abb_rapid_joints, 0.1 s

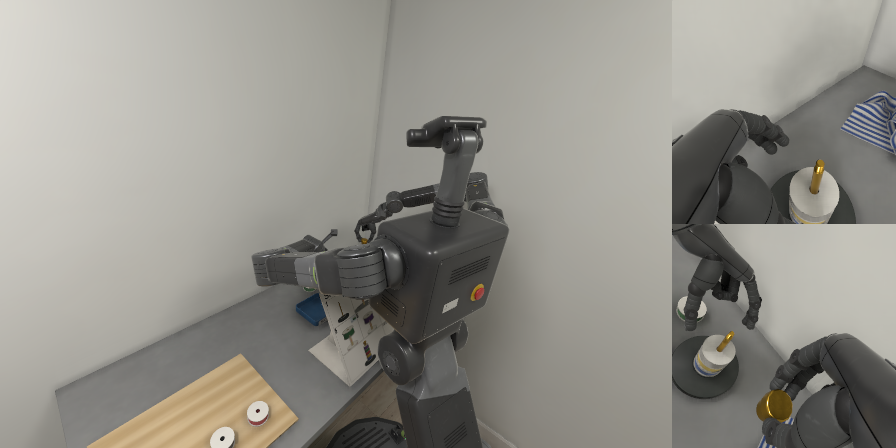R joints 103 53 -119 102 78 -35 25, 512 -210 220, 0 0 -100, 85 53 0, 23, tips 16 27 124, 24 65 126, 6 65 125, -11 43 56, -22 42 51. L joints 66 19 -90 73 58 -28 65, 558 -65 123, -11 -56 -82, -98 20 0, 81, tips 15 1 125, 24 -94 126, 6 -95 126, -10 -40 66, -21 -39 60. Torso joints 396. Base. Camera -401 576 828, 75 -52 -41, -54 -84 6
T_ROB_R: MoveAbsJ [103.2,52.5,-119.0,102.4,78.3,-35.2,25.2], vmax, fine, tool0;
T_ROB_R: g_MoveTo 23.4;
T_ROB_R: Set_thumb [15.6,26.7,123.8];
T_ROB_R: Set_index [24.4,65.3,125.5];
T_ROB_R: Set_middle [6.3,65.0,125.1];
T_ROB_R: Set_ring [-10.5,43.1,56.2];
T_ROB_R: Set_little [-22.1,41.7,50.6];
T_ROB_L: MoveAbsJ [66.5,19.2,-89.8,73.2,57.8,-28.0,65.5], vmax, fine, tool0;
T_ROB_L: g_MoveTo 80.9;
T_ROB_L: Set_thumb [14.7,1.3,124.5];
T_ROB_L: Set_index [23.9,-94.4,125.6];
T_ROB_L: Set_middle [6.0,-94.8,125.6];
T_ROB_L: Set_ring [-10.0,-40.5,66.2];
T_ROB_L: Set_little [-21.3,-38.8,59.6];
Set_torso [396.2];
Set_base [0.0,0.0,0.0];

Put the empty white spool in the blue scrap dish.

T_ROB_R: MoveAbsJ [103.2,52.5,-119.0,102.4,78.3,-35.3,25.1], vmax, fine, tool0;
T_ROB_R: g_MoveTo 8.8;
T_ROB_R: Set_thumb [17.0,41.8,119.8];
T_ROB_R: Set_index [22.3,56.4,123.5];
T_ROB_R: Set_middle [6.1,58.2,123.0];
T_ROB_R: Set_ring [-10.7,43.3,56.1];
T_ROB_R: Set_little [-21.7,41.7,50.5];
T_ROB_L: MoveAbsJ [63.9,16.0,-89.5,69.5,55.1,-26.9,66.7], vmax, fine, tool0;
T_ROB_L: g_MoveTo 73.2;
T_ROB_L: Set_thumb [14.7,-2.9,124.5];
T_ROB_L: Set_index [23.9,-90.4,125.6];
T_ROB_L: Set_middle [6.0,-90.7,125.6];
T_ROB_L: Set_ring [-10.1,-40.4,65.8];
T_ROB_L: Set_little [-21.0,-38.7,59.7];
